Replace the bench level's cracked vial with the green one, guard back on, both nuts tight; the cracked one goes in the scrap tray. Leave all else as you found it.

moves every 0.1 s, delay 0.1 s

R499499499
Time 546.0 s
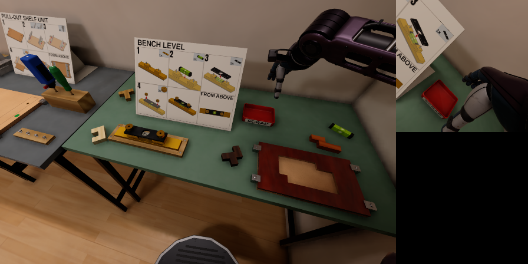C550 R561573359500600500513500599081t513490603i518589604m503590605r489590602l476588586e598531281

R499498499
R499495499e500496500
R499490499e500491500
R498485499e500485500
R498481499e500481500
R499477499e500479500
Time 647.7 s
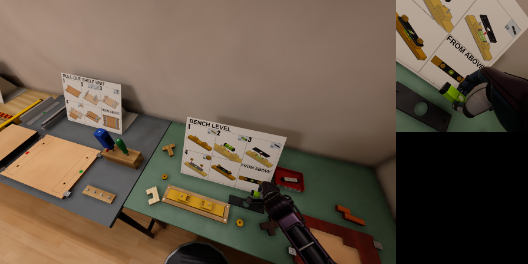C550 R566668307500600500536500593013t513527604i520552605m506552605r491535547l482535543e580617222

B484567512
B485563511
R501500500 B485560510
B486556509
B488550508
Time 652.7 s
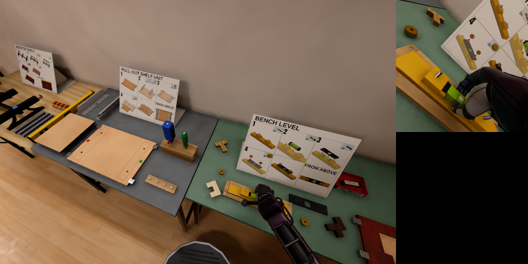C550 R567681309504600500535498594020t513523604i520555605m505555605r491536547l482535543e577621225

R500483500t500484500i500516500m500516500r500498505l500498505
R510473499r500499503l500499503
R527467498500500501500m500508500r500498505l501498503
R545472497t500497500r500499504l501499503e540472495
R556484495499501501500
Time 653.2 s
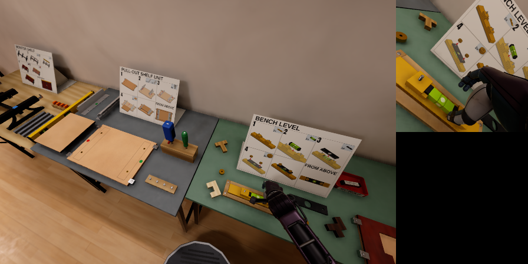C550 R577669308503600500535498593051t513507604i520571605m506571605r492534553l482533547e588614223

R562494494
R563498495500501501500r500500501l500500501
R564499495r500500501l500500501
R565501494
R559505494500500500500
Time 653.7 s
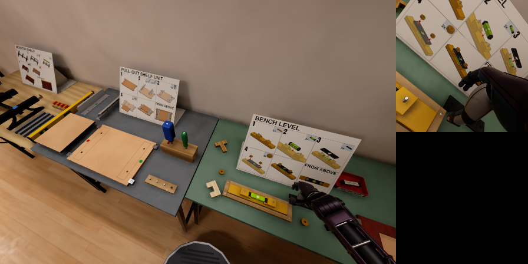C550 R609668306502600500536500593052t513507604i520571605m506572605r492534555l482532550e602599222

R549512496500501501500
R533517497
R517518499
R506514499
hold
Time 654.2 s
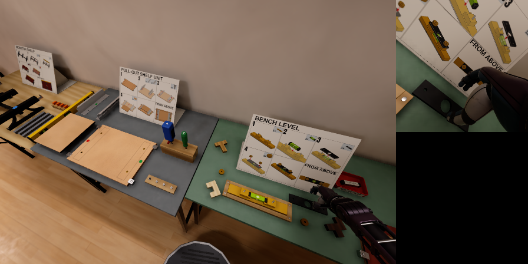C550 R624675304500600500537500593052t513507604i520571605m506572605r492534555l482532550e605596226

hold
hold
R499513500
R500525501500499500500
R499527501
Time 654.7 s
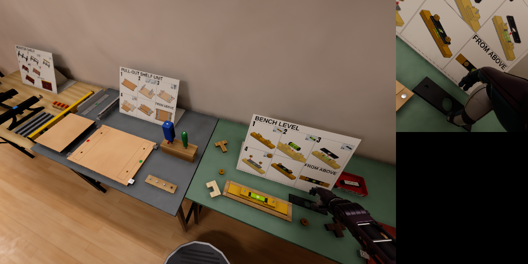C550 R624681304500600500537500593052t513507604i520571605m506572605r492534555l482532550e603599229

R500520501500499500500t500507500i500493500m500494500
R499514500t500503500i500498500m500499500
R499509500t500509500i499495500m500496500r500500499l500501499
R498506499t500504500i500495500m500495500r500500501l500500501
R498504500t500504500i500495500m500495500r500500501l500500501
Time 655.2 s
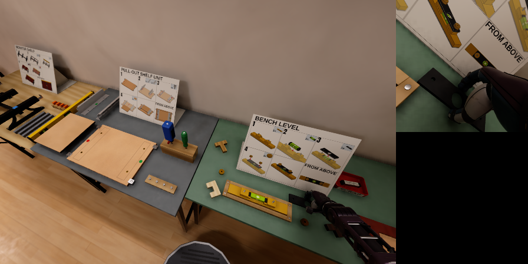C550 R624688304500600500536500593040t513514604i520566605m506567605r492534555l482533549e600602233

Rt500500501i500495500m500495500r500500501
R499501499500500500500t500499500i500501500m500495500
R499501499i499500500m500497500
Rt501509499i500496500m500497499r500500499l501500499
Rt501518497i499491499m499494498r500500497l501500498
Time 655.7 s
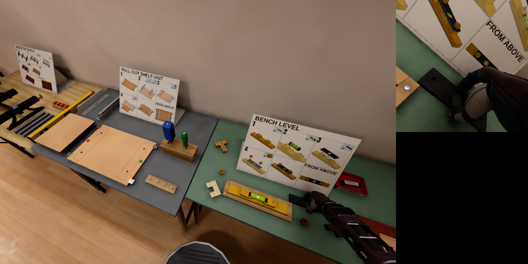C550 R625688305500600500536500593039t513513605i520564605m506563605r492534556l482533550e600603234

R498499499t502523495i499490498m499491497
R498495500i499490498l501500498
R499491500t502522494i499488497m500489497r500500498l501500498
R499488500i499488498r500500498
R498482500t501521495r500500498l500500498
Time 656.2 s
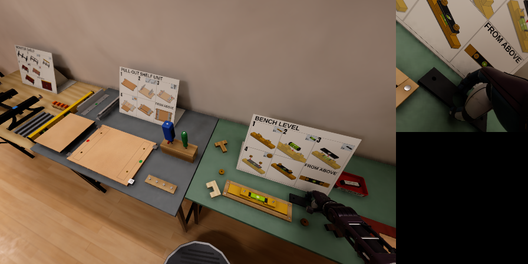C550 R624686304500600500536500593035t513516604i519563605m505563605r492534552l483533547e601601232

R496474500
R486467501r500500498l500500498
R471463502
R455468503
R444481505r500500498l500501499
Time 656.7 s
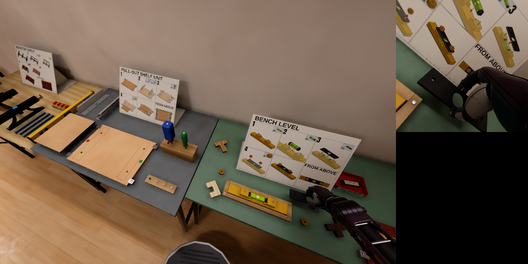C550 R614671305500600500536500593035t512515604i519563605m505563605r492533550l482533545e603597223

R438493505e482521494
R437498506e478525498
R438500506500501500500e474527501
R437501506r500501499l500501499
R441501505
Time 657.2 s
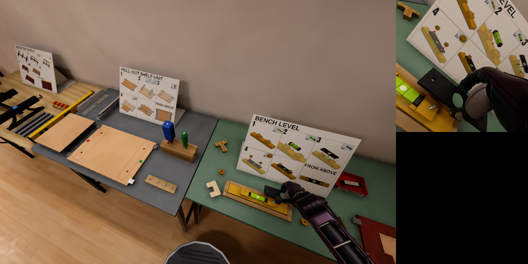C550 R587669307501600500537500593035t512515604i519563605m505563605r492533549l482534544e595607221

R450502505
R462504504
R475506502
R486506501r500501499
R493504500
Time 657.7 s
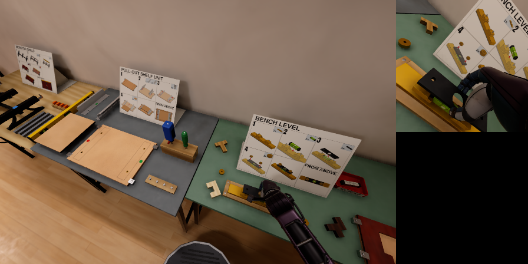C550 R567671309500600500537500593035t512515604i519563605m505563605r492535548l482534543e581618224

hold
hold
hold
R500502501501501500500
R500505501502501500500
R499506502
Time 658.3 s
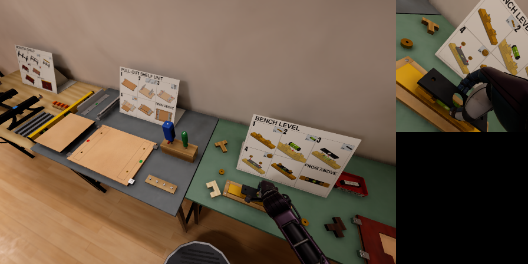C550 R567672309500600501538499593035t512515604i519563605m505563605r492535547l482534543e580619224

R499504502
R499503501
R499502498500501499500
R499501499
R499501501
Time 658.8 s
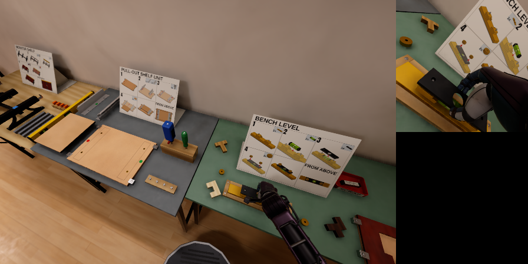C550 R567674309501600502539498592035t512515604i519562605m505563605r492535547l482534543e579620223

R499502501
R499502501
hold
hold
R499500500
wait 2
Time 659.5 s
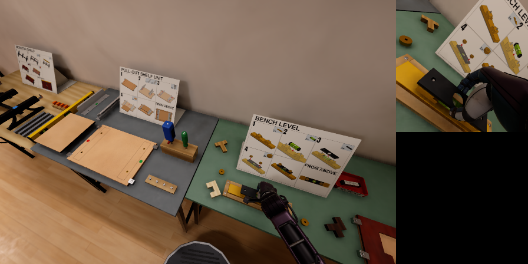C550 R567675310501600502539498592035t512515604i519562605m505563605r492535547l482534543e578620224

R499504500
R499507500t502517496i500491498m500493498r500501500
R499507500t500506499i500497499m500497499
R499505500t500499500i500501500m500501500r500499500
Rt500497500i499503500m500503500r500499500
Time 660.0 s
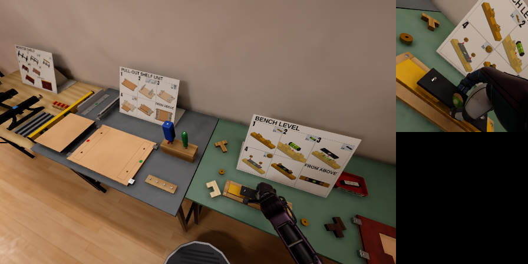C550 R567678310501600502539498592036t512514604i520563605m506563605r492536547l482534543e578620224

Rt500495500i499505500m500505500
Rt500495500i500506500m500506500r500500503l500500502
Rt500497500i501504500m500503500r500499503l500499503
Ri501501500r500499506l500499505
R500495501t501505500i500498500m500498500r500499506l501499505
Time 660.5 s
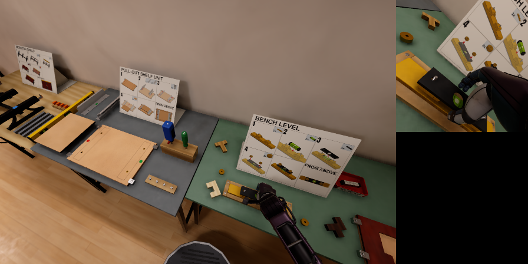C550 R567678309501600502539498592048t512509604i520569605m506569605r492534550l482534545e577620224

R500486500500499500500t501512499i500494500m499495500r499500503l501499503
R509479496t501505500i500498500m500498500r499500502l500500502
R523476488500498500500t501511498i500494499m500494499r500500499l500500499
R537481480t500496500i500501500m500500501r500500501l500500501e538471482
R546488475499498500500i500501500m500501500e540465479
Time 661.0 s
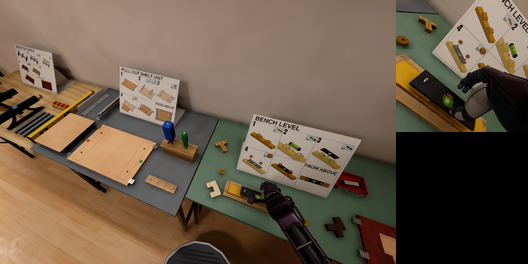C550 R571671307501600502537498593035t513517604i520565605m505565605r491534554l482533549e583617221

R550496474499498500500t499493501m500502500e536463479
R550499474499498500500
R550500474500498500500
R549502474500498500500
R544506477499498500500
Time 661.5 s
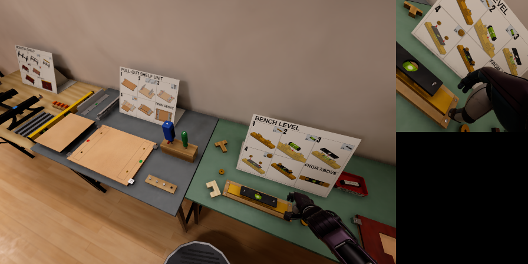C550 R596668295500600501534499594040t513513604i520566605m505566605r492534555l482533550e600598211

R536511481499498500500
R524515488
R512516494500498500500
R503512498
hold
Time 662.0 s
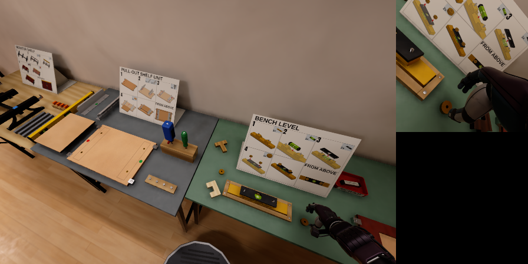C550 R611674287500600501531500595040t513513604i520566605m505566605r492534555l482533550e605590210

R499501500
hold
hold
R500513500
R500525499
R500527500
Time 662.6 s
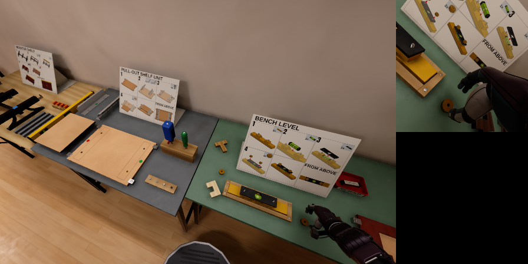C550 R612677286500600501530499595040t513513604i520566605m505566605r492534555l482533550e604592211

R499521500t500507500i500494500m500495500
R499514500t500513500i500488500m500489500
R499509500i500488500m500489500
R499506500t500503500i500499500m500499500
R499504500t501509498i499497499m500497499r500500499l500500499
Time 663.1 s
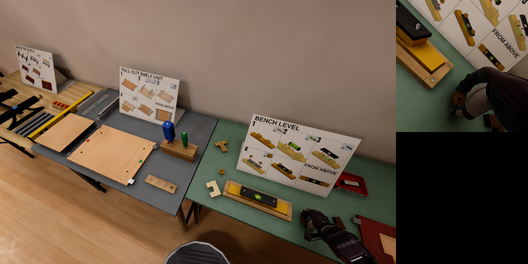C550 R612687286500600501530499595022t512522605i520556606m505557605r492534555l482533550e600599214

R499503500499500500500t502517494i499494498m499493497r500500497l500500498
Rt502521492i499490497m499490496l501500498
Rt502519493m499490496l501500498
Rt501519494i499489497m500488496r500500498l501500498
Rr500500498
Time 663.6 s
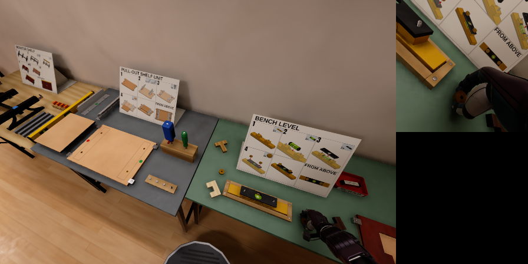C550 R612688286500600500530500595019t513525604i520556605m505558605r492534552l483533548e600599214

R500496500500496500500i498490497r500500498l500500498
R499490501500490500500i498491497m500489496r500500498l500500498
R498484502500484500500
R496481502500480500500r500501498l500501498
R495480503500479500500
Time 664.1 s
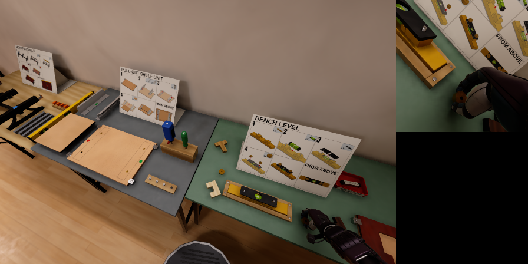C550 R612685286500600500518500598019t513524604i520555605m505557605r492533550l482533545e605594216

R495479503500478500500
R495478503500478500500
R491480504500478500500r500501499l500501499
R485483507500478500500
R479485509500477501500t500520492e506482525
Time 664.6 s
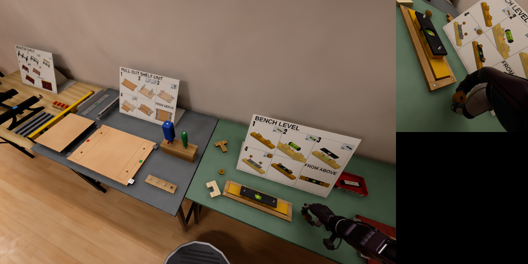C550 R609674288501600500477500597019t513524604i520555605m505557605r492535548l482534543e615574231

R477486511499477501500e503486522
R473489512499474500500t500520493i499492498r499501499
R461493520500463500500
R451497527500453500500
R451499529499448499500
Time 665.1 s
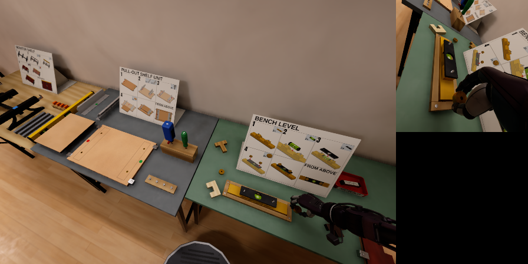C550 R594669296500600501432499574019t512524604i520554605m505557605r491536547l482535543e615571247

R459500524499447499500
R475500514499445500500
R490500505500443500500
R498500500500441500500
R499501499500442500500
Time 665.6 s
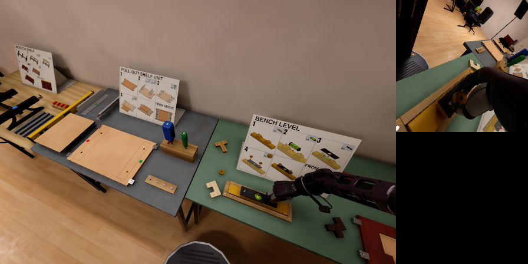C550 R581670303500600500400500498019t512524604i520554605m505557605r491536547l482535543e607574265

R498502500500442500500
R497501501500442500500
R497501500499442500500
R497501499499442500500e475498528
R497502500500441500500
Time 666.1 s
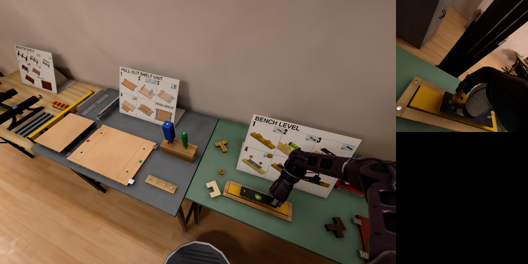C550 R582670303501600500447500415019t512524604i520554605m505557605r491536547l482535543e595577281

R497502499500441501500
R497502499499442501500
R497502498499442500500
R497501498500442500500e493493508
R496501498500442501500
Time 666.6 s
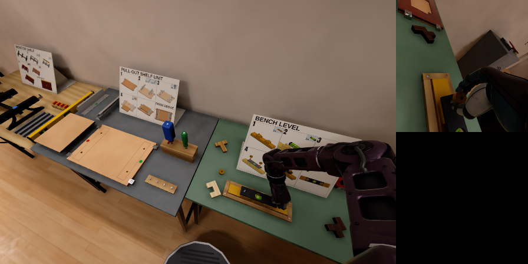C550 R582671303501600500553499415019t512524604i520554605m505557605r491536547l482535543e586572291

R497501499500442501500e503498499
R497502499500449500500e507503494
R498501499500469500500
hold
hold
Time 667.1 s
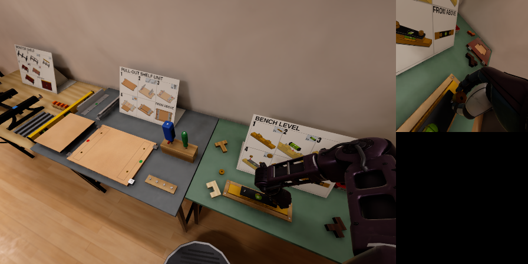C550 R581672303500600500597500476019t512524604i520554605m505557605r491536547l482535543e588572290

R499501501
R499502502
R499503501
R499503500
R499503500
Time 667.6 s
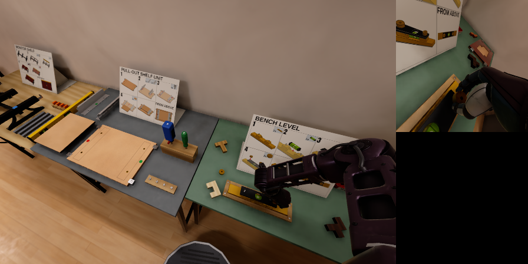C550 R581673304500600500597500476019t512524604i520554605m505557605r491536547l482535543e587573290

R499503500
hold
Rt502519493
hold
hold
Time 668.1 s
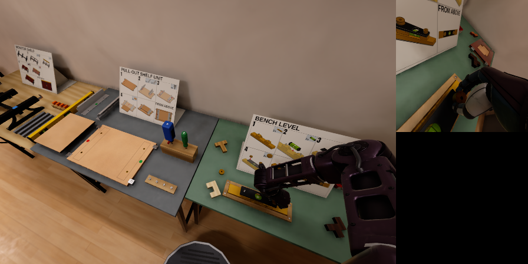C550 R582674304500600500597500476019t512525604i520555605m505557605r491536547l482535543e587574290

R498500499
R498501500500503500500
R499501500500524500500
R499500500500548500500
R499500499500563500500
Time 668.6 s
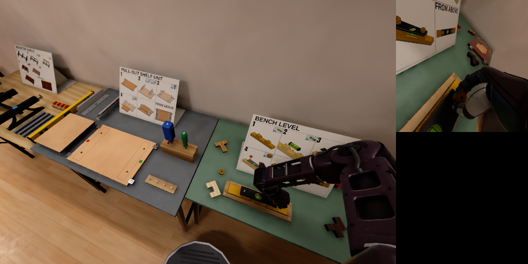C550 R582674304500600500594500466019t512525604i520555605m505558605r491536547l482535543e586575290

R499500499500565500500
R499500499500566500500t502518494i498490497m499487495
R498500499501565500500
R498500499501565500500
R497500499501565500500
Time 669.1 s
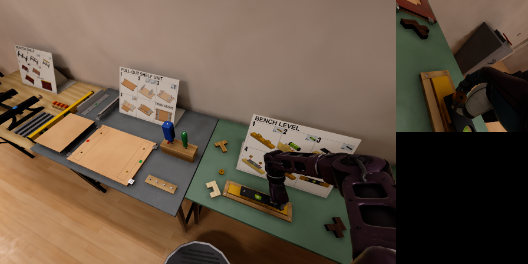C550 R582674304501600500501500400019t514525604i520555605m505557605r491536547l482535543e589582284

R497500499500565501500
R497500500501565501500t499519493m500490496
R497500500501565500500e528497468
R497500500501566500500
R497500500500566501500
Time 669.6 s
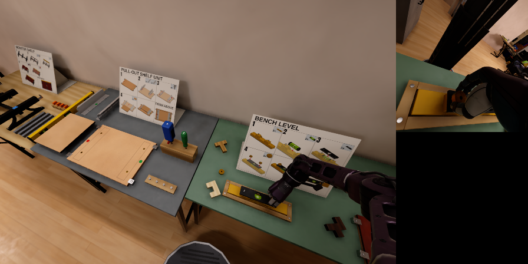C550 R582674303501600500416501446019t515524604i520555605m505556604r491536547l482535543e599583273

R497500501501565501500
R497500501501565500500t498521493i499492497m500492497
R497500502501565500500
R497500502501566501500
R497500503501566501500
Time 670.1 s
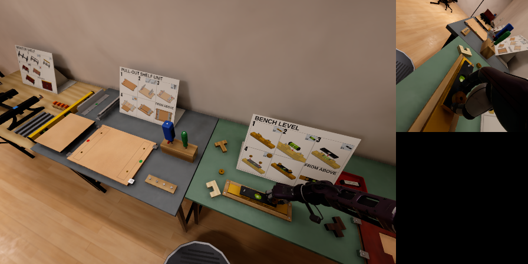C550 R581675304501600500422501562019t512523604i520553604m505555604r491536547l482535543e612577253

R498500503500564500500i499494498
R498500503500564500500
R499500502500565500500
R499500502500565499500
R499500502500565499500t503522493m500491497
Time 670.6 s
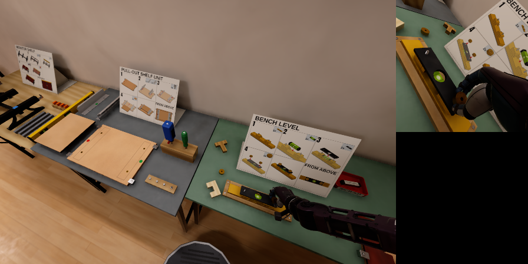C550 R581674304499600500511500599019t510523604i520553604m505556604r491536547l482535543e611579252

R499500501500561499500t503516495i499496499m500493498e481525519
R500500500500540499500t501505499i500498500m500497499
R500500500500512499500t500498500i500501500m499500500
R500500500500478499500t500496500i500502500m500502500
R500500500500452500500t500495500i500505500m500505500
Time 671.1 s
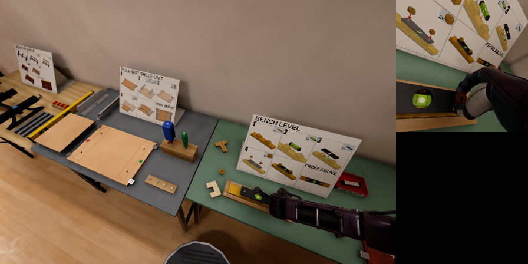C550 R582674303500600500578500562021t510522604i520554605m505557605r491536547l482535543e605588257

R500500500500438500500t501494500i500507500m500506500r500499504l501498502e518474483
R499500499500434500500t502495500m500503500r500499503l500498505
R498499499500433500500r500498506l500499503
R498499499500434500500t501500500r500500503l500500502
R499499500500434501500r500500503l501500501
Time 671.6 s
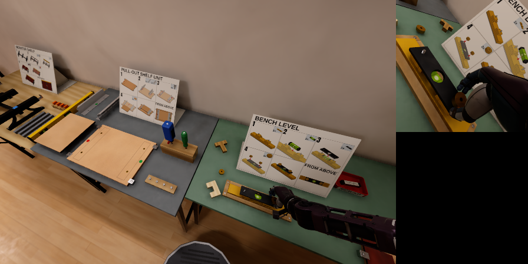C550 R581675304501600500482500598034t512515604i520561605m505562605r491534552l482533547e612577251

R500499499500434500500r500500502
R500499499500434500500t500501500l500500501e492509516
R499499499499433500500r500500502l500500501
R499500499499434500500l500500501
R499499500499434500500r500500501l500500501
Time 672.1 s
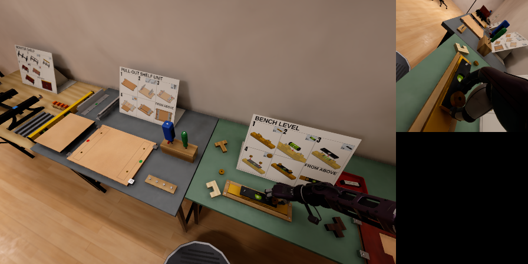C550 R581675304500600501407500537033t512516604i520562605m505562605r491534554l482533548e609579257

R499499500499434500500l500500501
R499499500499433499500
R499499500500433499500l501500501
R499499499500434499500e472499536
R499499499499435499500
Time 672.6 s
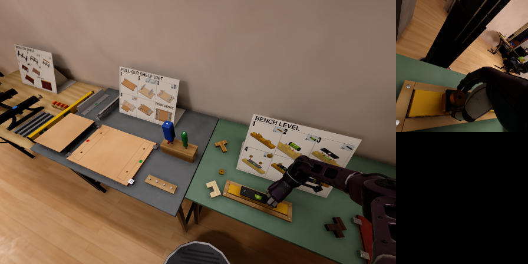C550 R581675303500600501427500432033t512516604i520562605m505562605r491534555l482533549e596584275

R500499500499434499500e477490528
R500499500499433499500
R500498500499433499500
R499499499500434499500
R499499499500434499500t500505500i500497500m500496500
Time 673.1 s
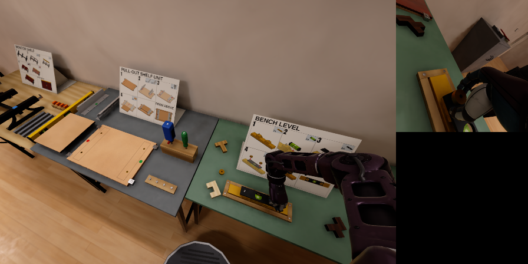C550 R582675303500600500529500404033t512516604i520562605m505562605r491534555l482533550e587580287

R499499499500434499500
R499499500499438500500m500496500e502492502
R498499500499460500500t500504500i500497500m500496500
R499499500500484500500t500504500m500501500
Ri500499501m500501500
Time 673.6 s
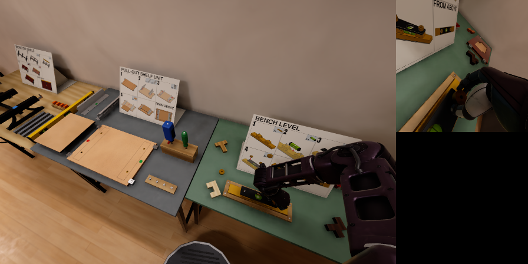C550 R582675303500600499597500476024t513522604i520558605m505558605r491534555l482533550e587574290

Rt500504499i500499500m500497499
Rt501509497i499497499m500493498r500500497l500500498
R499500500500513499500t501508498
R499500500501537499500t502509498i499496499m500493498
R499499500501557500500t502511497i500495499m500492498r500500498l501500498
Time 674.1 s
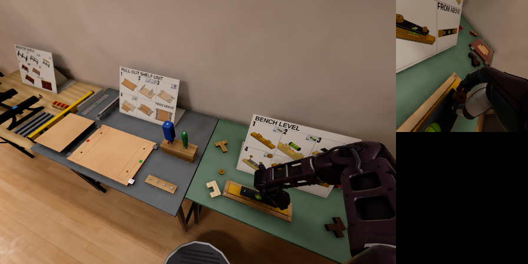C550 R582675304500600500594500465022t512524604i519558605m505558605r491534553l482533548e586576290

R499499499500564500500t503514496i500494499m499491497r500500498
R499499499500565501500t503515495i499492498m499490496r500500498l501501498
R499499499500565500500t503517494i499491498m499490496r500500498l500500498
R498499499500564500500t502518493m500490496r500500498e506507491
R498499499500564500500t502519493i498489497m500489496r500500498l500500498
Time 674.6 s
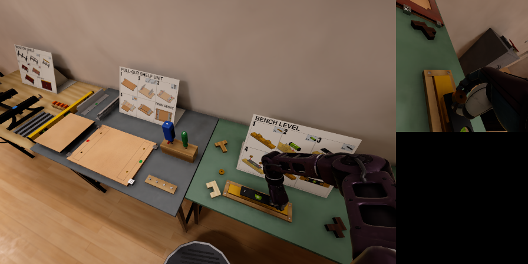C550 R582675303501600500512500401020t513525604i520558605m505556605r492534550l482533545e588582285

R498499499501565500500m500490497r500501498
R498499499501565501500
R498499499501565501500t501517495i499491498m500492498l500501499
R498499499500564500500t501519493i499490497m500492497r500501499
R497499500500564500500t501521493e529492463
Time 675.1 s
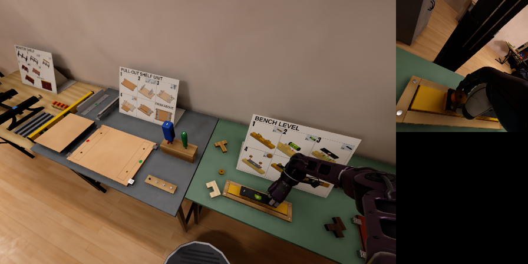C550 R581675304500600500422500438019t514524604i520557605m505555605r492535548l482534544e596583276

R497500500501564500500l500501499
R497499500501565500500r500501499
R497499500501565500500
R497499501501565501500
R497499501501564501500
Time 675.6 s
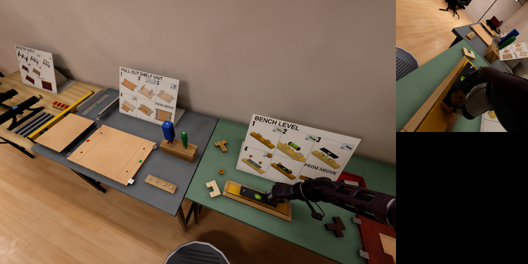C550 R581675304501600500410501544019t513523604i521555605m505554604r492536547l482535542e609578257

R497499501501564500500
R496499502500564500500
R497499502500564500500
R497499502501564499500
R497500502501564499500
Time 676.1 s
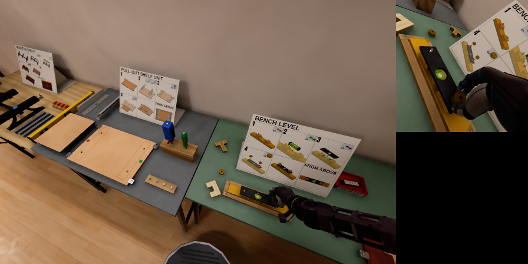C550 R582675304499600499500501600019t511523604i520555604m505555605r492536547l482535542e612579250

R497500502500565499500e481526520
R497499501500551499500t502512497i499496499m500496499
R498499502500526499500t501500500i500499500m500499500e490509515
Rt501497500i500502500m500501500
R498500501m500501500
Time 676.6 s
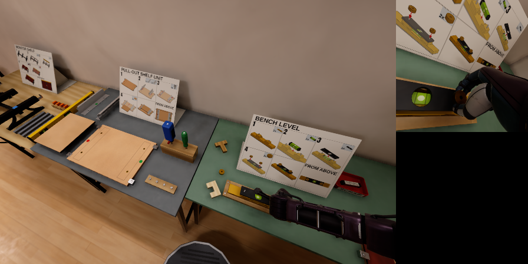C550 R582675303500600500579500561021t510523604i520556605m505556605r492536547l482535542e605589255

hold
Ri500499500
R498500501500487500500t501496500i500503500m500505499r500500501l500499501
R499500501500463500500i500504500m500506499r500498505l500498504
R499499500500444500500i500505501m500506500r500499504
